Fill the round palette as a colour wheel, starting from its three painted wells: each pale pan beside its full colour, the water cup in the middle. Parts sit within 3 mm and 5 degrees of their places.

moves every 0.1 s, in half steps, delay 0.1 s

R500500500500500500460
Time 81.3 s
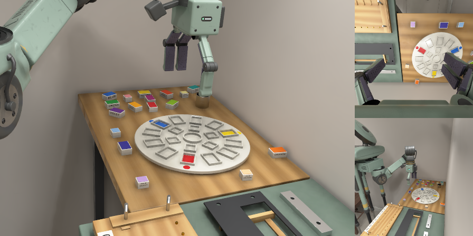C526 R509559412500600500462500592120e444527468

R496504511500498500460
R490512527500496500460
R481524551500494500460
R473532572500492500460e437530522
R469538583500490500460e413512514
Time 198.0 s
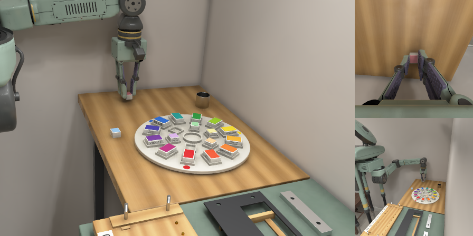C526 R471600505500600500412500453019e389554470

R524456462500510500500e510460497
R539474441500516500500e514450495
R549486424500520500500
R553496416497522500500
R554500415497522500500
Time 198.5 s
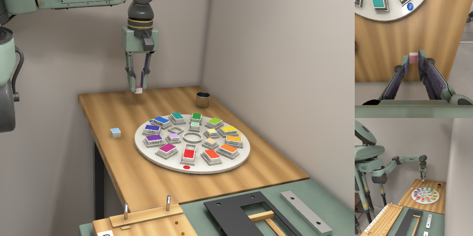C526 R481592491500600501406500465019e393544470

R554500415497522500500
R554500415499522498500
R554500415499522498500
R556500414497524500500
R556500414498524501500
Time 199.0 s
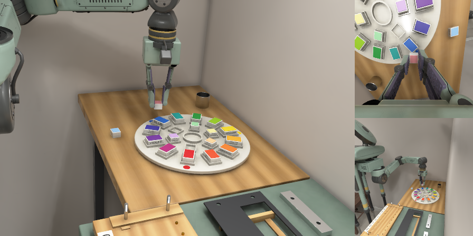C526 R496592467500600500401500486019e405542473

R554500415500522500500
R553502414499522498500
R553508416499522498500
R548516427497520500500
R539522441497516500500
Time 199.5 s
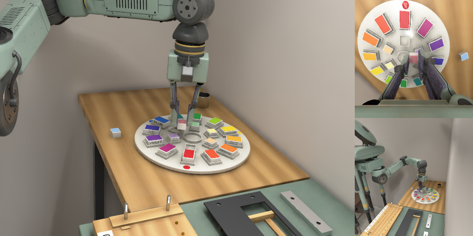C526 R511593444500600499400500508019e424540475

R522520466499508498500
R509514486500504500500
hold
R500502500
hold
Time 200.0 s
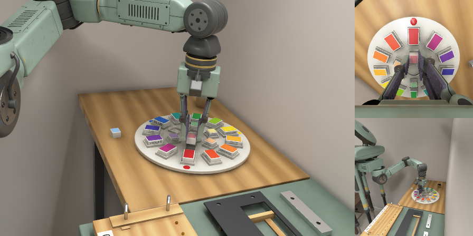C526 R515597437499600499401499514019e433542475

hold
R500510503499498498500
R500518503
R500520500
R500516500
R500510500
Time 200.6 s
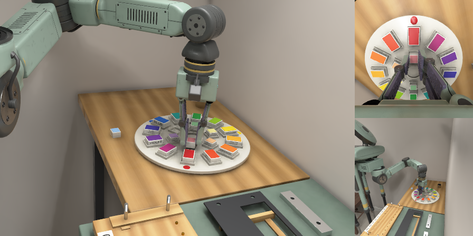C526 R515600438500600498401500513019e432543476

R500506500
R500504500
hold
hold
R500502500500500500510
R500500500500500500505
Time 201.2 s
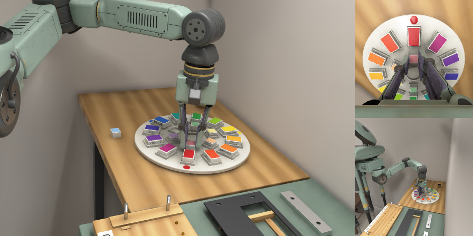C526 R515601438500600498401500513019e433544476

hold
hold
hold
hold
R498484501
R492468503500498500500
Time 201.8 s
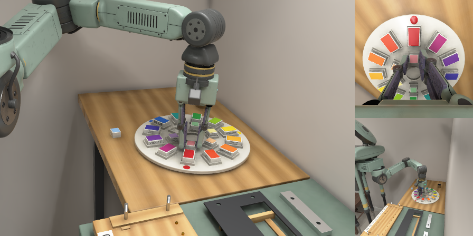C526 R515601438500600498401500513025e432544476

R472466509500490500500
R447474516500480500508
R428484523500472500500
R416492527501468502500
R411498528501468502500
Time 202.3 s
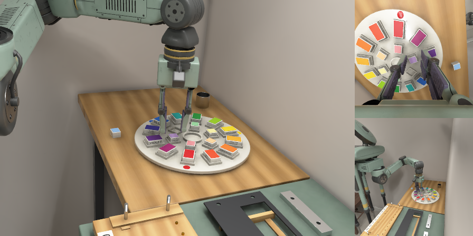C526 R502594442501600499400501496033e420541475

R410500527501468502500
R409504528501466502500
R414510529501468502500
R422518525500470500500
R438524521498476501500e430510469
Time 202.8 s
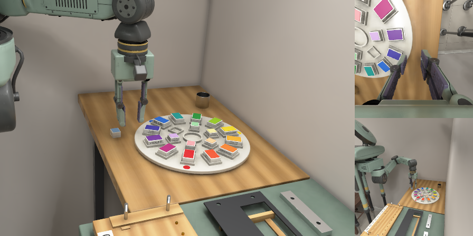C526 R478595450501600500406501466033e392542469

R464524512500486503500
R487516502
R497508500
hold
hold
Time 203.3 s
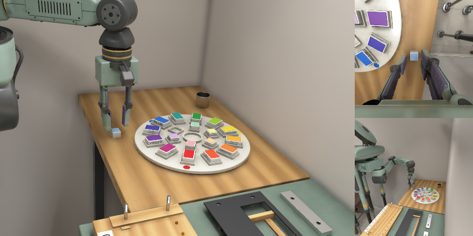C526 R471600451500600500409500458033e382544465

R498510501
R498520501
R500520500500498500500
R500516500500498500483
R500510500
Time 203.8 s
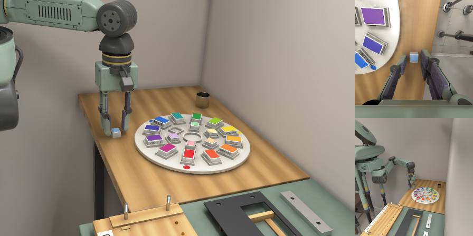C526 R471603452500600500410500457033e381545465

R500504500
hold
hold
R500476500
R503452500500500500494
